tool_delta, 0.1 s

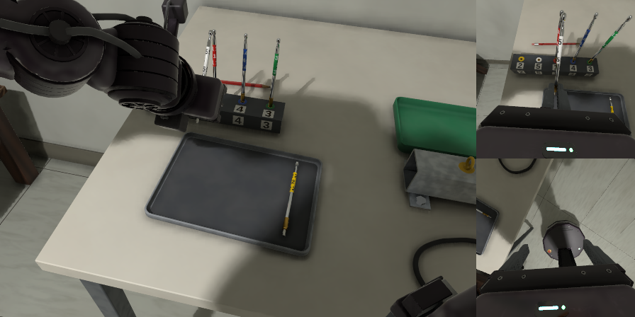R 127 256 12, 0 100 0, 42 0 -91, 110. L -50 356 427, 16 76 63, 97 0 -25, 6. Camera 441, 2 74 67, 100 -3 0

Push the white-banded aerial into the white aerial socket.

R500500500 L519473514501519498494
